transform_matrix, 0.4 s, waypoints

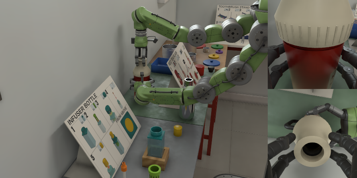R 670 -70 235, -1 0 -100, -22 98 0, 57, tips 19 -37 146, 18 36 146, -18 36 146, -18 -37 146. L 668 -63 109, 37 -91 -18, -93 -37 0, 84, tips 19 51 147, 18 -49 146, -18 -49 146, -18 50 146. Base. Camera 158 1351 815, 33 -83 -45, -93 -36 -2
right matrix: -0.975 -0.221 -0.006 0.670 -0.221 0.975 -0.001 -0.070 0.006 0.001 -1.000 0.235; gripper: 0.057; thumb: 0.019 -0.037 0.146; index: 0.018 0.036 0.146; middle: -0.018 0.036 0.146; ring: -0.018 -0.037 0.146
left matrix: 0.064 -0.929 0.366 0.668 -0.165 -0.371 -0.914 -0.063 0.984 -0.002 -0.176 0.109; gripper: 0.084; thumb: 0.019 0.051 0.147; index: 0.018 -0.049 0.146; middle: -0.018 -0.049 0.146; ring: -0.018 0.050 0.146
base: 0.000 0.000 0.000

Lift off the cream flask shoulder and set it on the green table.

right matrix: -0.757 0.654 -0.005 0.669 0.654 0.757 0.003 -0.070 0.006 -0.001 -1.000 0.235; index: 0.018 0.037 0.146; middle: -0.018 0.037 0.146
left matrix: 0.065 -0.925 0.374 0.668 -0.160 -0.379 -0.911 -0.063 0.985 0.000 -0.173 0.108; gripper: 0.069; thumb: 0.019 0.007 0.138; index: 0.020 0.008 0.125; middle: -0.016 0.011 0.126; ring: -0.016 -0.011 0.126
